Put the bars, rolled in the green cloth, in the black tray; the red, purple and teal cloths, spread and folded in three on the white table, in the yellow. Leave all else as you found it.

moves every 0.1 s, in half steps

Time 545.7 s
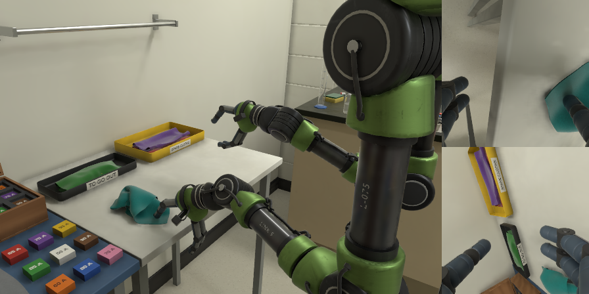C522 R501596520433557548536581453059t500461646i512538647m488538647e620607457 L473643455461588527423453543113t500566645i512437646m488437647e556607361

L503500497t500489503i500507502m500505501
L505502496501500502500t500495500i500504500m500503499
L506502495501500502500t500498500m500503499
L506502495503500503500i500502499m500502499
L506500495t500494501m500502500
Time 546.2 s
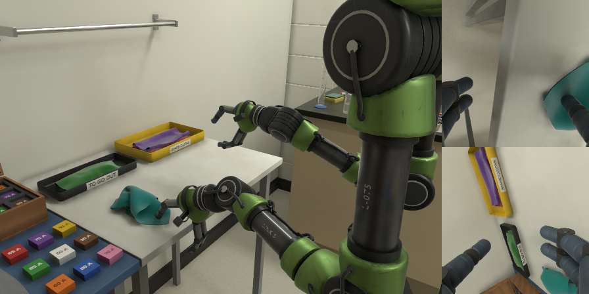C522 R501596520433557548536581453059t500461646i512538647m488538647e620607456 L474643455459587529424451542105t500564645i512442647m488441647e557607359

L505500496503500503500t500483502i500509501m500509501
L503498495t500493501i500503500m500505500
L506500495503500503500t500499500i500503500m500504500
L506502495t500491501i500505500m500505500
L506502495503500503500t500495500i500502500m500502500
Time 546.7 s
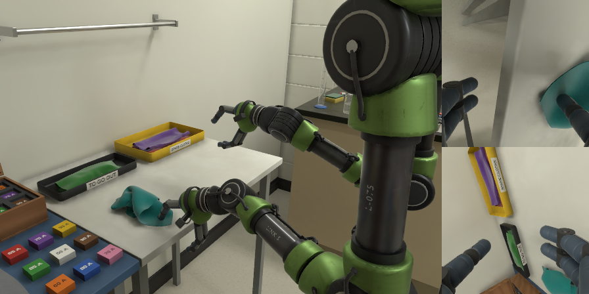C522 R501596520433557548536581453059t500461646i512538647m488538647e620607456 L474642454457585530425448542092t500558645i512449647m488448647e558606358

L506500495503500503500i500503500m500503500
L506500495t500494501i500503500m500504500
L506500495503500503500t500482501i500513500m500513500
Lt500494501i500501500m500501500
Lt500495500i500502500m500503500
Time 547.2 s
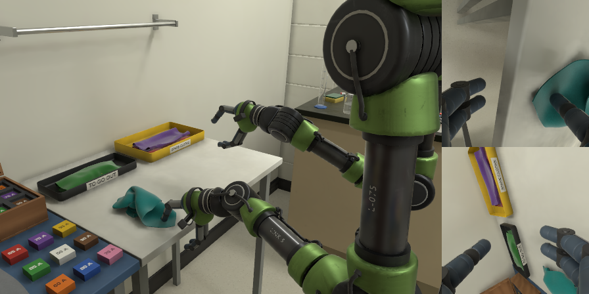C522 R501596520433557548536581453059t500461646i512538647m488538647e620607456 L475642453455583532427445540079t500551646i512456647m488455647e559606356

Lt500499500i500495500m500495500
L502502499
Lt500497500
Lt500498500i500500499m500500499
L503500497500500500500t500499500
Lt500491500i500506500m500506500
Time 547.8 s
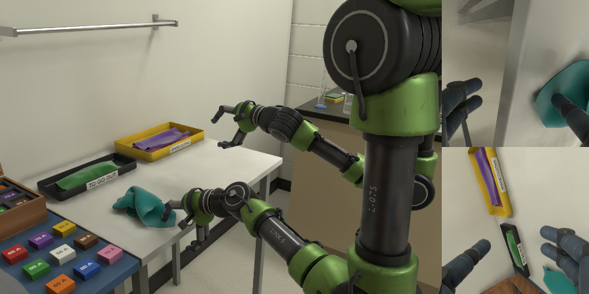C522 R501596520433557548536581453059t500461646i512538647m488538647e620607457 L475642453455583532427445540082t500553645i512453647m488453646e559606355

L505500496501500502500t500496500i500503500m500503500
L506498495503500503500t500495500i500503500
L506500495503500503500t500494500i500504500m500505500
L506498495501500504500t500483499i500512499m500512499
L506498495503500503500t500494500i500503500m500503500
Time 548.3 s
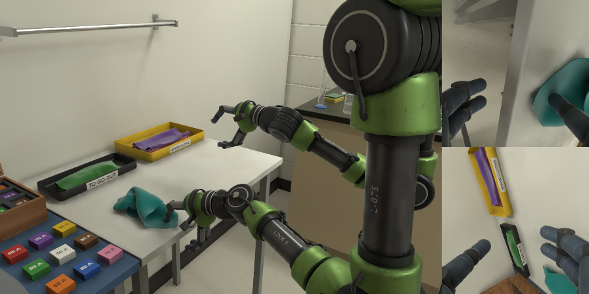C522 R501596520433557548536581453059t500461646i512538647m488538647e620607457 L476642453453582533428443540070t500547645i512459647m488460646e560606354

L506498495503500503500i500502500m500502500
L505500493503500503500t500491500i500506500m500506500
L505500493t500495500i500501500m500501500
L506498495503500503500t500495500i500501500m500501500
L506500495503500503500t500495500i500503500m500503500
